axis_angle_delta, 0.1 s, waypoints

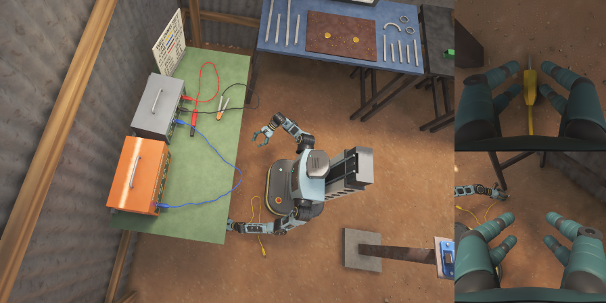R 386 -205 551, 51 61 -60, 77 -64 0, 40, tips 19 -28 131, 19 28 131, -19 28 131, -19 -28 131. L 537 338 36, 68 -9 -73, -12 -99 0, 27, tips 19 21 131, 19 -21 131, -19 -21 131, -19 21 131. Base. Camera 588 432 2204, 0 -31 -95, -99 -14 5

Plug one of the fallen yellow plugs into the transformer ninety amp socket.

right position: 0.0 0.0 0.1; gripper: 4.0; thumb: 0.0 0.0 0.0; index: 0.0 0.0 0.0; middle: 0.0 0.0 0.0; ring: 0.0 0.0 0.0
left position: 0.0 0.1 -1.2; rotation: 0.32 0.87 -0.37 0.1; thumb: 0.0 0.1 0.0; index: 0.0 0.0 0.0; middle: 0.0 0.0 0.0; ring: 0.0 -0.1 0.0
base: -0.1 0.1 0.0
